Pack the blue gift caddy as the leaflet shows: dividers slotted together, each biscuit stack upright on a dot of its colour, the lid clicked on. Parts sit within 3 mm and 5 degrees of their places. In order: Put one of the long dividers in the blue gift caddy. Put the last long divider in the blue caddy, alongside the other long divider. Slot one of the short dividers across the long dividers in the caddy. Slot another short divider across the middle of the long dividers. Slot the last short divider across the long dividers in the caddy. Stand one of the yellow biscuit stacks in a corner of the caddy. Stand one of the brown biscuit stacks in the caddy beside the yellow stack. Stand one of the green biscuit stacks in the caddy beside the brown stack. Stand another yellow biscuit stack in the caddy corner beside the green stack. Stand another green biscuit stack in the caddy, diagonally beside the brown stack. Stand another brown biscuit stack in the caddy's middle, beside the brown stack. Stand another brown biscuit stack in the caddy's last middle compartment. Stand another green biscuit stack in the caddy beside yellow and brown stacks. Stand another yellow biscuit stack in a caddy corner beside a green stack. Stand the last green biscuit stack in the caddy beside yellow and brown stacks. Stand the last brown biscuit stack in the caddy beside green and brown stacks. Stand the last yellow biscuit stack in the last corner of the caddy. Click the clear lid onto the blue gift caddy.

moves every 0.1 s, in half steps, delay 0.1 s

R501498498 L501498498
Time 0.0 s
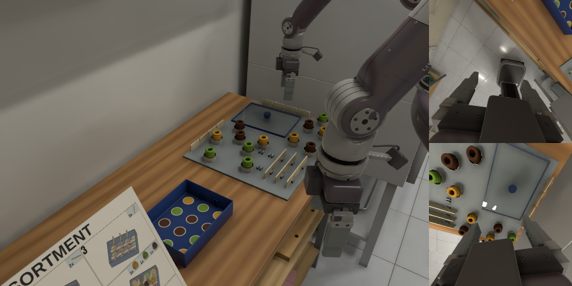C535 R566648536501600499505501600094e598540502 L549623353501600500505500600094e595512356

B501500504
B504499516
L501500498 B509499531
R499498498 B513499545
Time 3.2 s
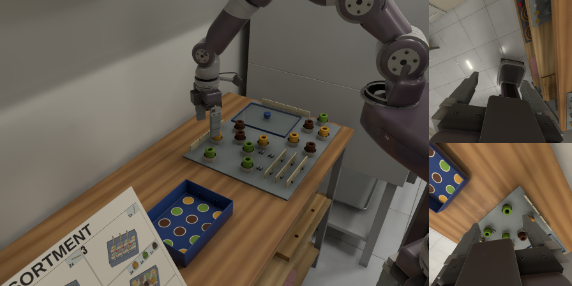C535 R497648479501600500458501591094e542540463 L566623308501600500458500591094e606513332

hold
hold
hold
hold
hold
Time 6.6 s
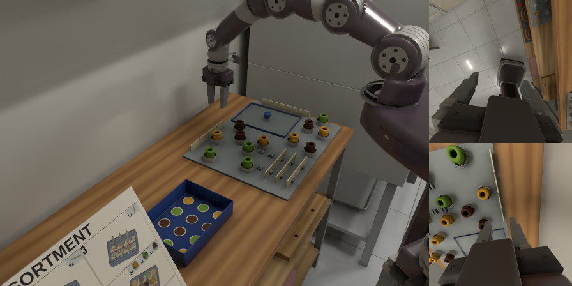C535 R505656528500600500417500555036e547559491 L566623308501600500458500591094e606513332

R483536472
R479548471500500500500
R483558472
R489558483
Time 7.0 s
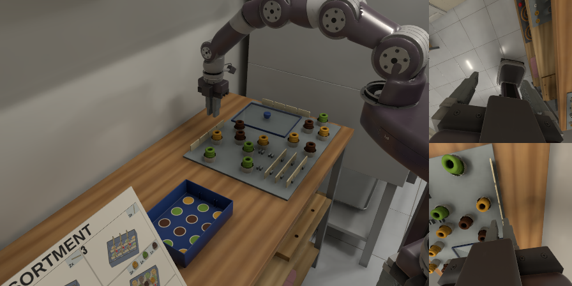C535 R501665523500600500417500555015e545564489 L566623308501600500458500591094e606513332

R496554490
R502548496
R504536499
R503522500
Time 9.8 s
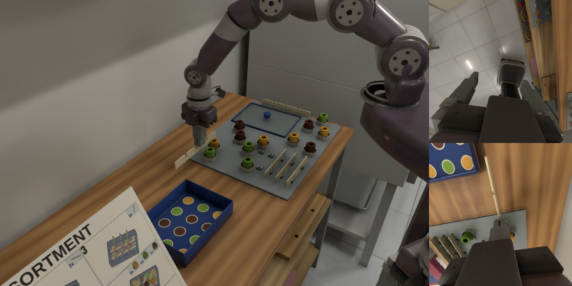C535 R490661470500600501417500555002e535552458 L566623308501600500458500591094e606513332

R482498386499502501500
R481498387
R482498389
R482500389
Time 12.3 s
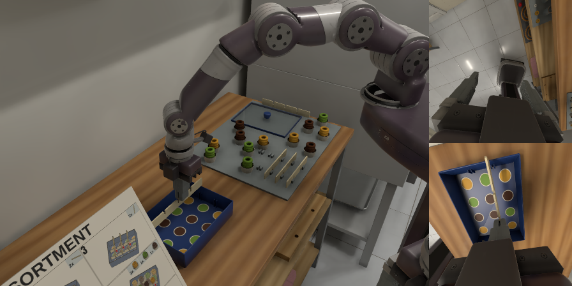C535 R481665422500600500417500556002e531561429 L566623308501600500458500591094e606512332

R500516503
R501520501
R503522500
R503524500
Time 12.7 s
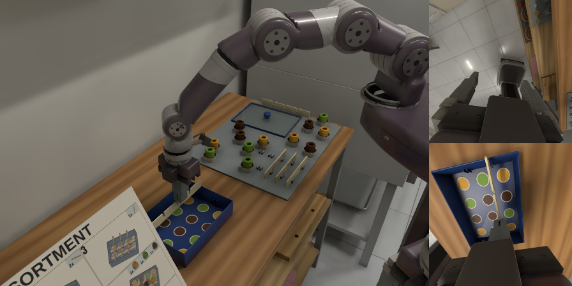C535 R480669422500600500417500556002e530564429 L566623308501600500458500591094e606512332

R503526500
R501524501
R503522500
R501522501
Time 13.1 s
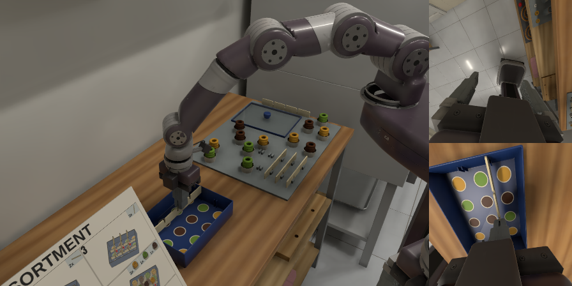C535 R480674423500600501417500556002e529569429 L566623308501600500458500591094e606512332

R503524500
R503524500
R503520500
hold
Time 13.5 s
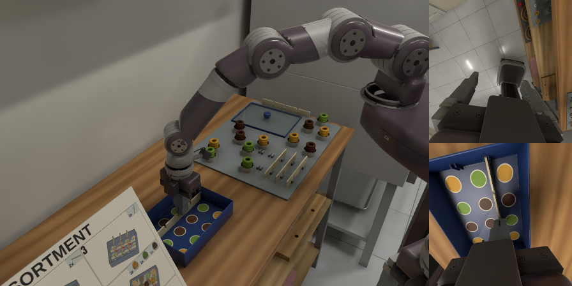C535 R480679422500600500417500556002e529573429 L566623308501600500458500591094e606512332

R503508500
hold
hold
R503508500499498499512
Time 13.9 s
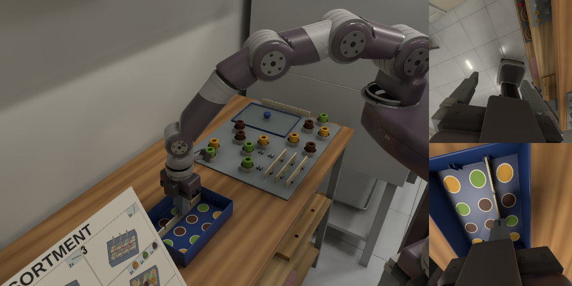C535 R480679422500600501417499556002e529574429 L567623308501600500458500591094e606513332

hold
R500504500499500501500
hold
hold
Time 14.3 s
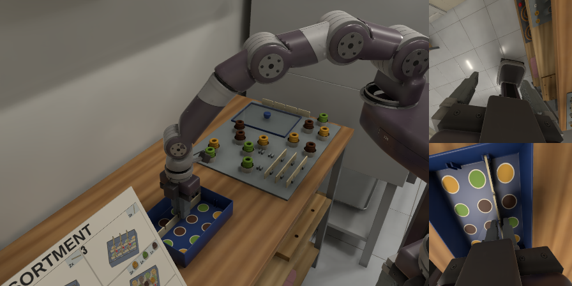C535 R480681422500600500417500556014e529574429 L566623308501600500458500591094e606512332

hold
hold
hold
R501476501
R501454501
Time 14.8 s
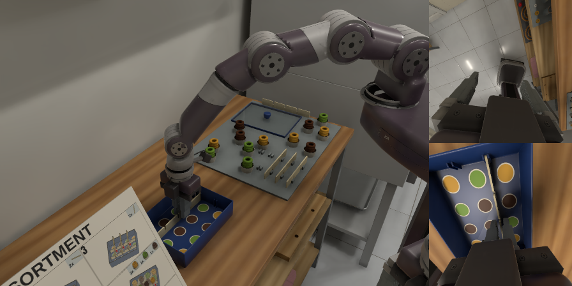C535 R480681422500600500417500556014e529573429 L566623308501600500458500591094e606512332

R503436500
R507430505500502500526
R520438525500508500500
R537452550501516499500
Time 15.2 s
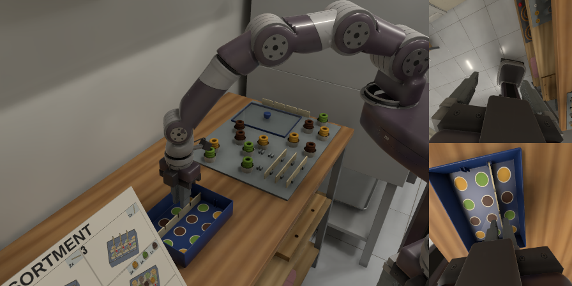C535 R481668423499600500418499557032e531560431 L566623308501600500458500591094e606512332

R554470570500522497500
R564482585499526499500
R570490591500528500500
R570492591501528499500
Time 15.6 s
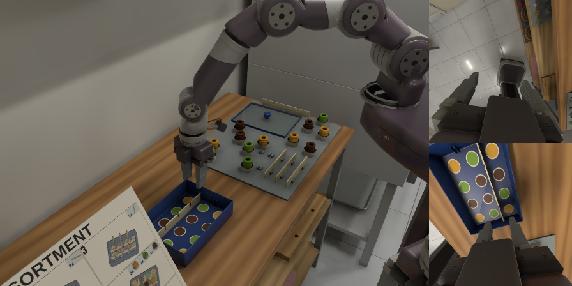C535 R492662438499600499428500569040e536549441 L566623308501600500458500591094e606512332

R571492589501528499500
R570492591501528499500
R571492592501528499500
R571492592501528499500
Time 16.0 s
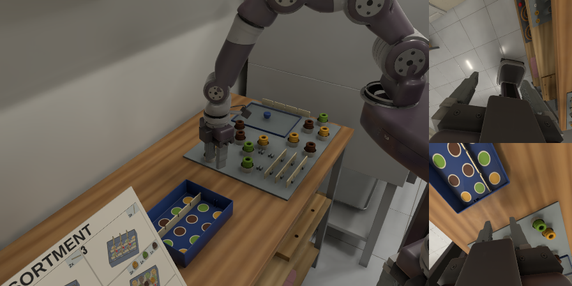C535 R505661455499600500441500581040e540543450 L566623308501600501458500591094e606513332

R570492591501530499500
R570494591500530497500
R570494591500528497500
R571492592501528499500
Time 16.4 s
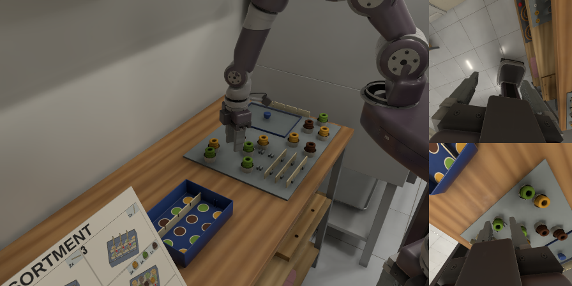C535 R519660474499600499460500592040e546539463 L566623308501600500458500591094e606513332

R571492592503528500500
R571492592501528499500
R570492591501528499500
R570492591501528499500
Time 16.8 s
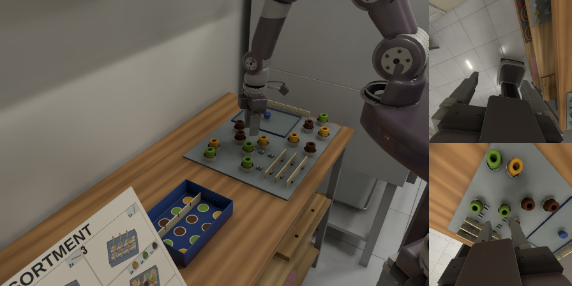C535 R535658495499600499482501598040e558537480 L566623308501600500458500591094e606513332

R571492589501528499500
R571492592501528499500
R571492592501528499500
R572492591501528499500
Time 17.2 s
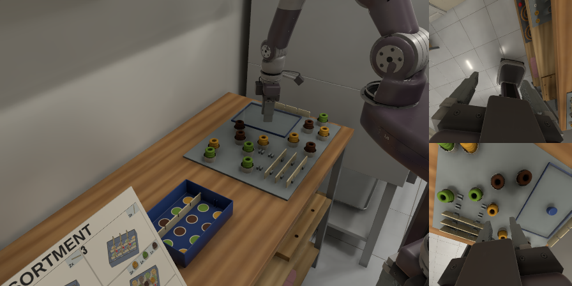C535 R547657511499600499499501600040e566537489 L566623308501600500458500591094e605513332

R571492592503528497500
R571492592503528497500
R571492589501530499500
R570492591501530499500
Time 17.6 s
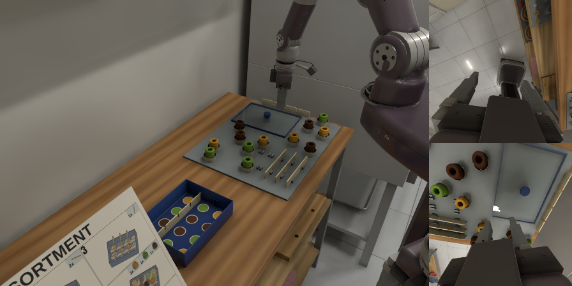C535 R562656530500600499520501598040e577539499 L566623308501600500458500591094e605513332

R571492592501528499500
R570494591501528499500
R562494579503528500500
R552496566503528500500
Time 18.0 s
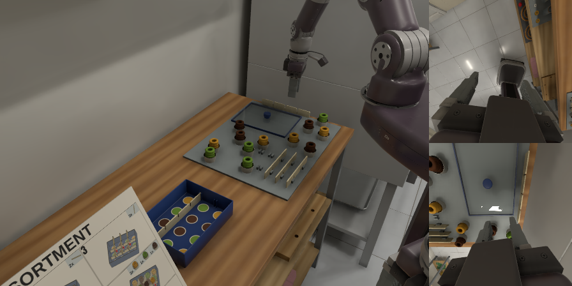C535 R576654549499600499540501592040e587543507 L567623308501600500458500591094e605513332

R540496550501522499500
R527498532501516499500
R515498516501510499500
R505498506
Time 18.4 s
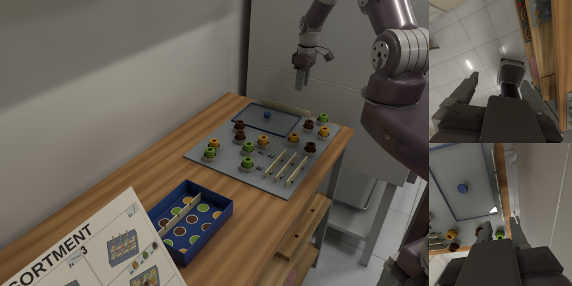C535 R585654560499600499555501584040e593548512 L567623308501600500458500591094e605513332

hold
hold
hold
hold
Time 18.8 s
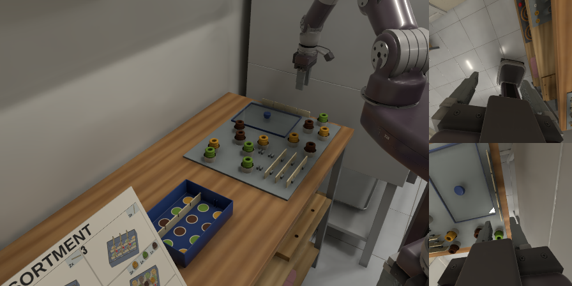C535 R585654560500600500556500583040e593548512 L567623308501600500458500591094e605513332

R500498497
hold
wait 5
R487510507500500500474
R471524516
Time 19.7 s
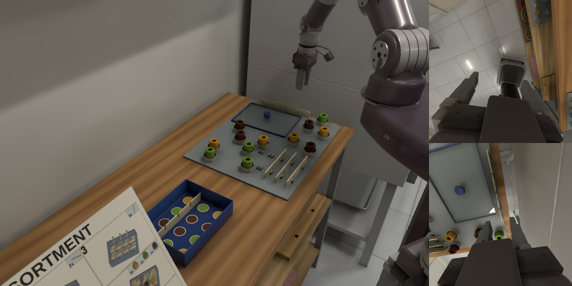C535 R585654560500600500556500583038e592549512 L567623308501600500458500591094e605513332

R457542524
R449556528
R457564524501498501500
R470566514
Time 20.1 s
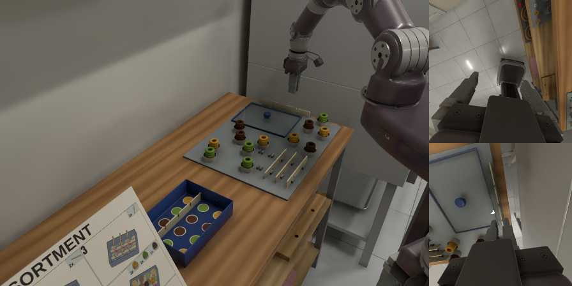C535 R575664566500600499555501583014e587564516 L566623308501600500458500591094e606513332

R488562505
R497554500
R501542499
R501528499
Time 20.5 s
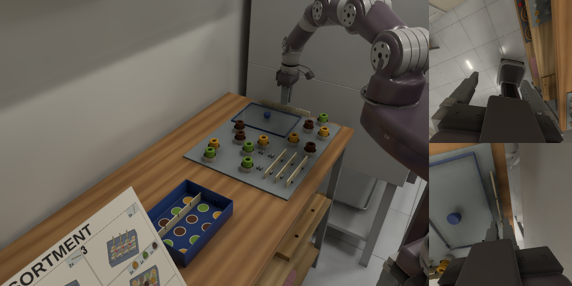C535 R573676567500600499555501584014e586573517 L567623308501600500458500591094e606513332

R501514499
hold
hold
R501496499500500500486
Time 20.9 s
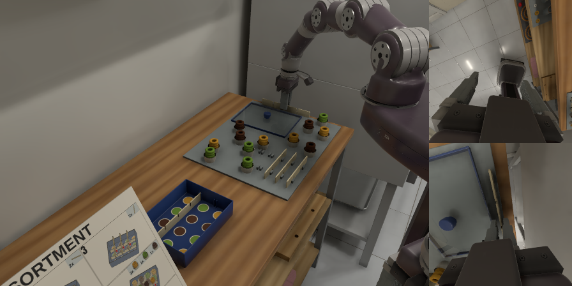C535 R573680567500600500555500584014e586577517 L567623308501600500458500591094e605513332

hold
hold
hold
hold
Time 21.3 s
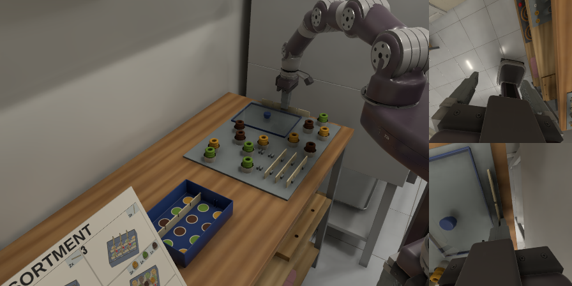C535 R573680567500600500555500584003e586577517 L567623308501600500458500591094e605513332

hold
R501478499
R501454499
R500432500
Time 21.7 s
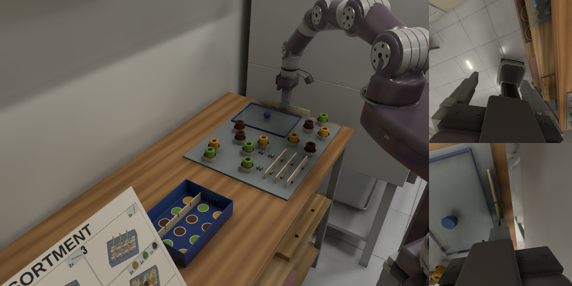C535 R573676568500600500555500584003e586573517 L566623308501600500458500591094e605513332

R499426493
R487434471500492500500
R471452445500484500500
R458472419499478499500
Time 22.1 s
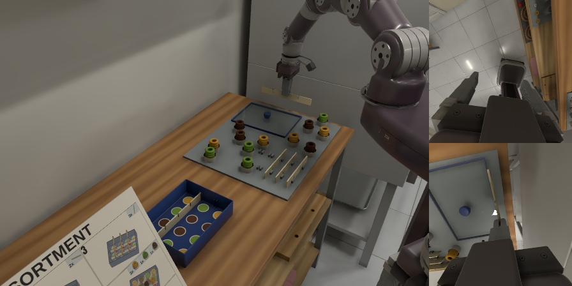C535 R570663562500600501550499586003e584558513 L567623308501600500458500591094e605513332

R449486403499474499500
R445494396497472500500
R447498394497470500500
R447498394499470501500
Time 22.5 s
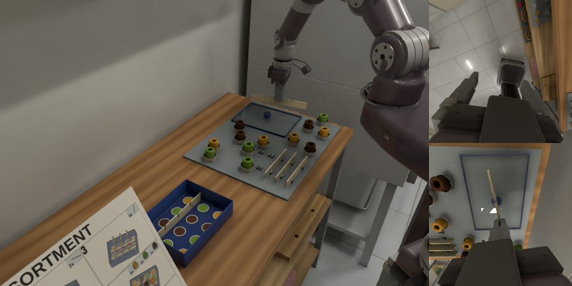C535 R559661542500600501532499595003e576548504 L566623308501600500458500591094e605513332

R447498394499472501500
R447498394499472501500
R447500394497472500500
R447498394497470500500
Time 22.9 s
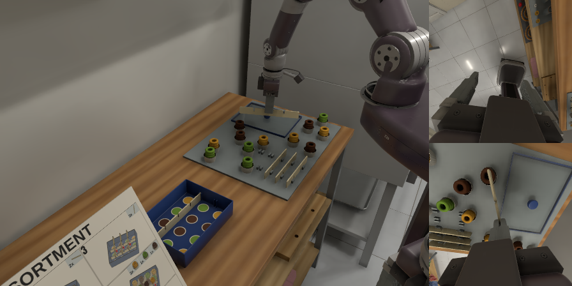C535 R547661520500600501513499599003e566543493 L566623308501600500458500591094e605513332

R445498396499470501500
R447498394499472501500
R448498396499472501500
R448498396499472501500e450492440 Le501500501
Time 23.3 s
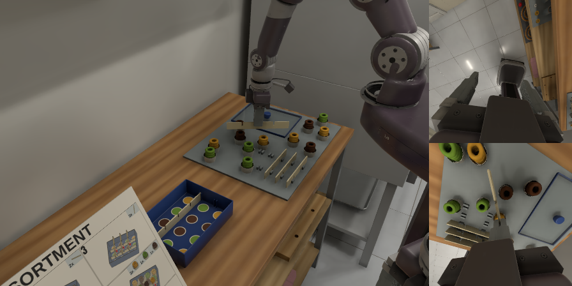C535 R535661499500600501492499600003e556540481 L566623308501600500458500591094e605513332

R448500393499472501500
R447500394499472501500
R447498394497470500500
R447498394497470500500
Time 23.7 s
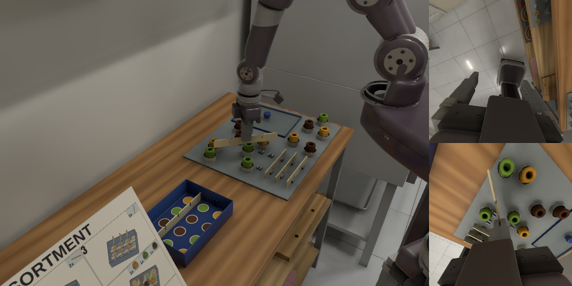C535 R524662477501600501472499596003e547540466 L566623308501600500458500591094e606513332

R447498394499472501500
R447498394499472501500
R447498394499472501500
R447498394497470503500
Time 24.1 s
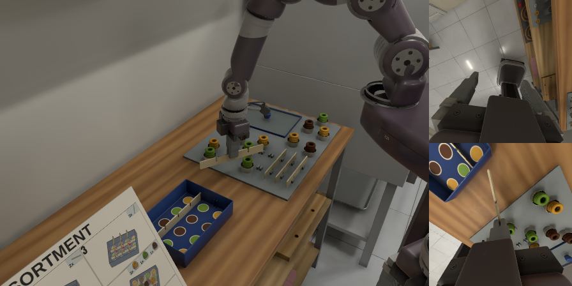C535 R512661456500600501453499588003e541541450 L566623308501600500458500591094e606513332

R447498394496470501500
R447498394497472500500
R447500394499472501500
R448502396499472501500
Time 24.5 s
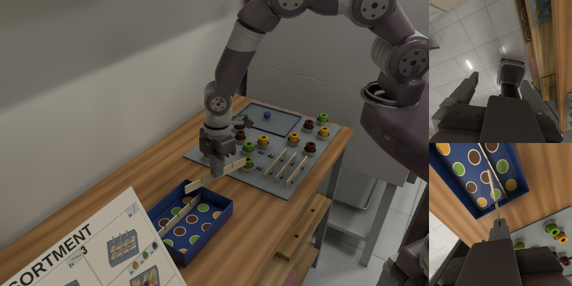C535 R501661434500600501436500577003e538545436 L566623308501600500458500591094e606513332

R449506397499472501500
R454514409499470501500
R462520426499472501500
R474522448499478501500
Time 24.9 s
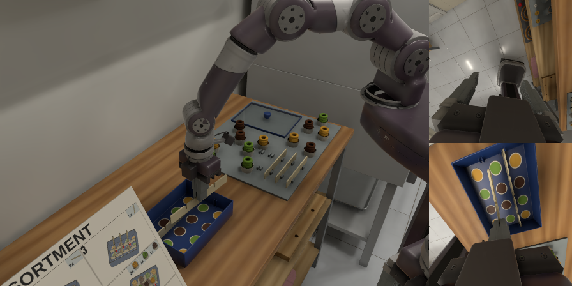C535 R491664416501600501422500562003e535554425 L566623308501600500458500591094e606513332

R483518467499484501500
R494510484499490501500
hold
hold
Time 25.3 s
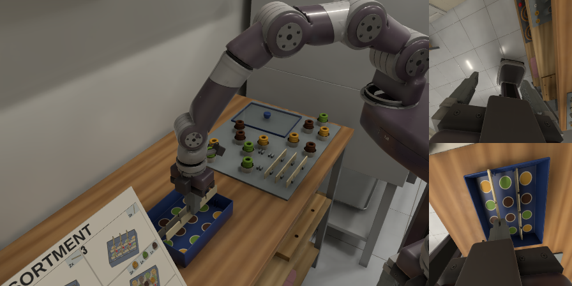C535 R489667411500600500417500556003e534558422 L566623308501600500458500591094e606513332

R500498500
hold
hold
hold
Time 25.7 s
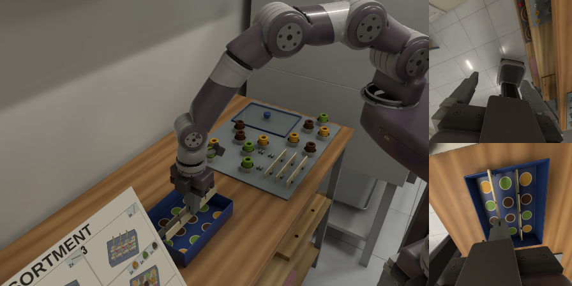C535 R489667411500600500417500556003e534558422 L566623308501600500458500591094e606513332

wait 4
R504498502
hold
R503498503
hold
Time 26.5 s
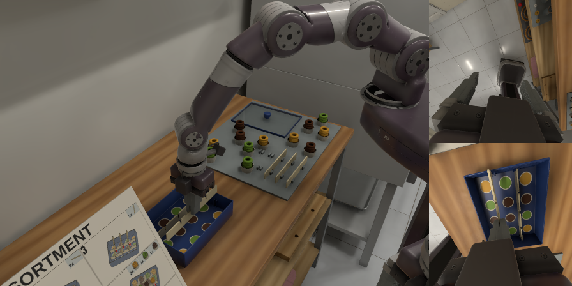C535 R489667411500600500417500556003e534558422 L566623308501600500458500591094e606513332

hold
R501504501
R500510503
R500516503
R501520501
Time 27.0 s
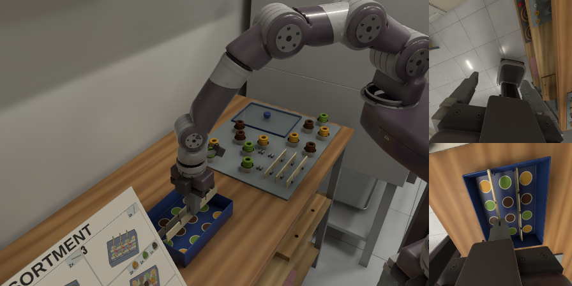C535 R488669412500600500417500556003e533560422 L566623308501600500458500591094e606513332

R503524500
R503526500
R503524500
R501520501
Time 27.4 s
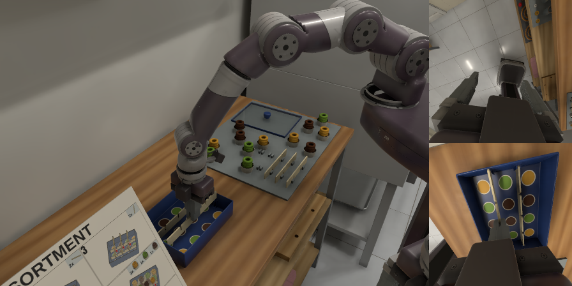C535 R489674412500600500417500556003e532563422 L566623308501600500458500591094e606513332

R501522501
R501526501
R503526500
R501518499
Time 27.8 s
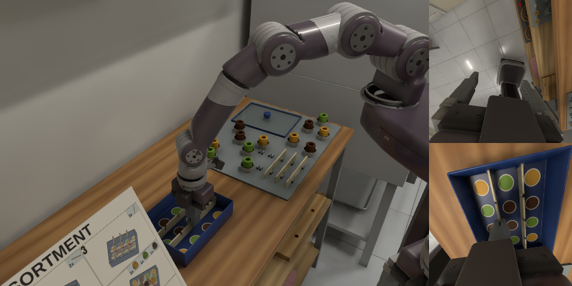C535 R489679412500600500417500556003e532568422 L566623308501600500458500591094e606513332

R503508500
hold
R501506501
hold
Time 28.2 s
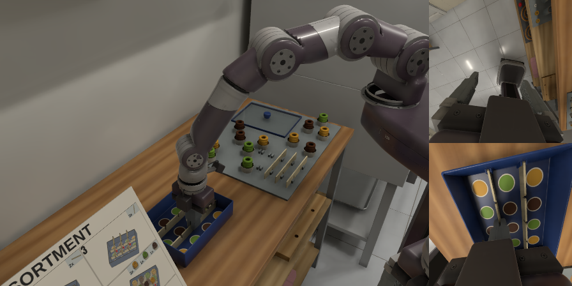C535 R489681412500600501417500556003e531570422 L567623308501600500458500591094e606513332

R501506501500500500512
hold
hold
hold
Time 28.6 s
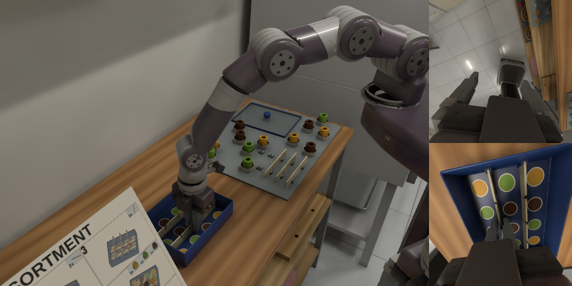C535 R489682412500600500417500556015e531571422 L566623308501600500458500591094e606513332

R503496500
hold
hold
hold
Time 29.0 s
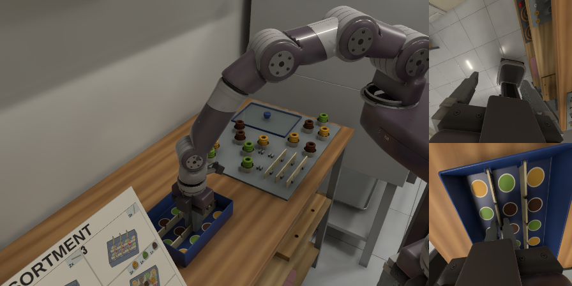C535 R489682412500600500417500556015e531571422 L567623308501600500458500591094e606513332

R500476500
R503452500
R503432500
R506426503500500500526
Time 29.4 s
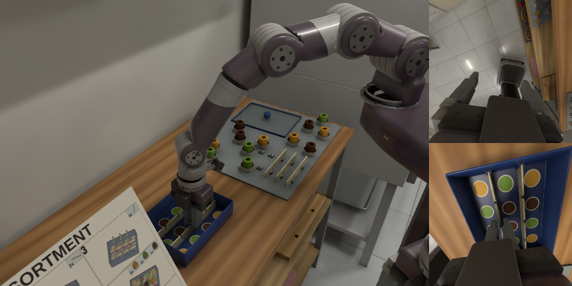C535 R489676412500600500417500556015e532563422 L566623308501600500458500591094e606513332

R523436519
R545456540
R564476558
R576488568
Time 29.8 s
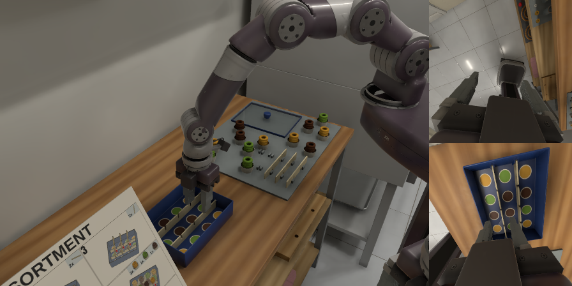C535 R495664417499600500417499556041e536550427 L566623308501600501458500591094e606513332

R582496574
R585498574
R585498574
R583498573
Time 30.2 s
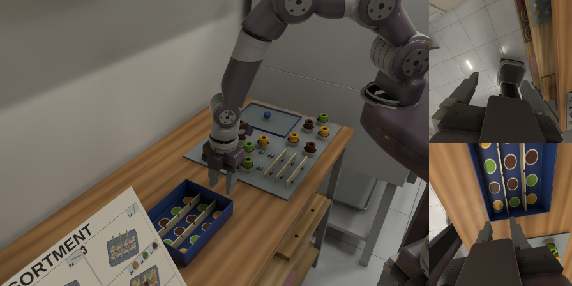C535 R511664432499600500417500556041e541542436 L566623308501600500458500591094e606513332

R582500574
R583500573
R583498573
R585498574
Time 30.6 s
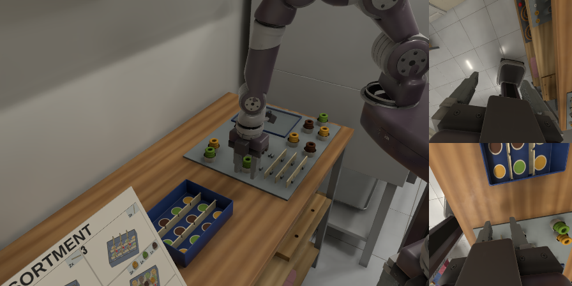C535 R526664445499600500417500556041e544539444 L566623308501600501458500591094e606513332

R585500574
R583500573e522496575 Le501500499
R582500574e530498581
R579502574e540502582
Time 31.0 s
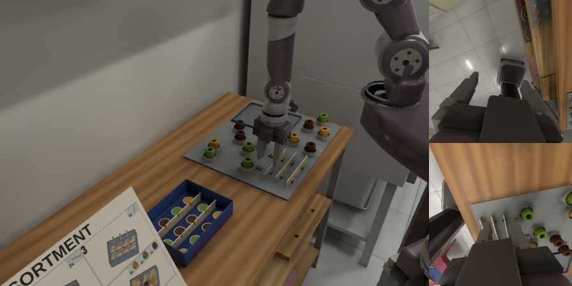C535 R546664462500600499417500556041e551537463 L566623308501600501458500591094e606513332

R572506564e539508572
R560510554e534512561
R545512540e523514546
R531510525
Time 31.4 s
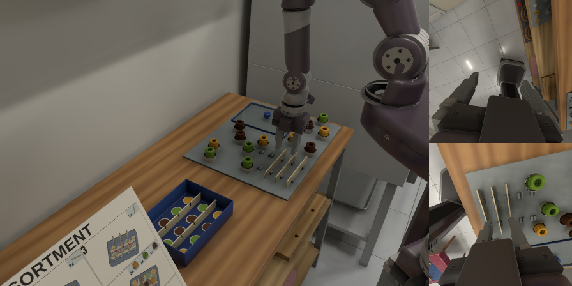C535 R558665474499600499417500556041e557538475 L567623308501600500458500591094e606513332

R516506512
hold
hold
hold
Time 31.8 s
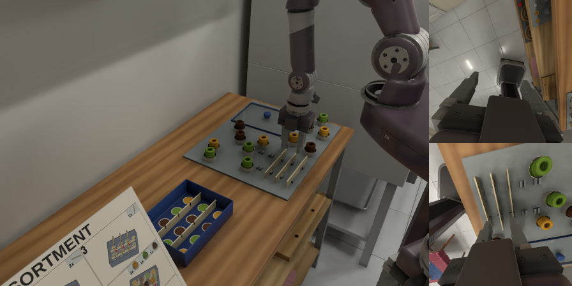C535 R562667477500600499417500556041e559540479 L566623308501600500458500591094e606513332

hold
hold
hold
hold
R495504488500498500476
